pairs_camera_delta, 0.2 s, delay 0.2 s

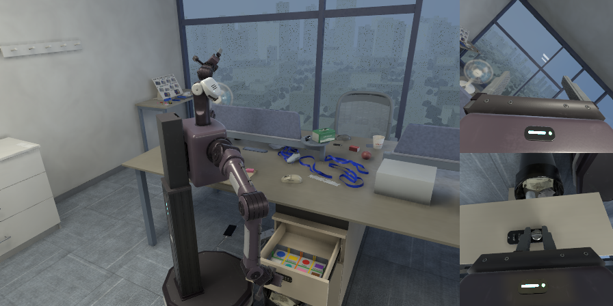R 209 576 1452, 40 40 83, -86 -15 49, 23. L -92 -564 1864, 19 -64 74, 63 -50 -60, 110. Base. Camera 1179, -5 -92 -38

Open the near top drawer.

R: position x=-2 y=+1 z=-1 rotation rx=-0.2 ry=-0.1 rz=+0.2 grip=+17 | L: position x=-1 y=+0 z=+0 | base forward=+0 left=+0 turn_left=+0.0
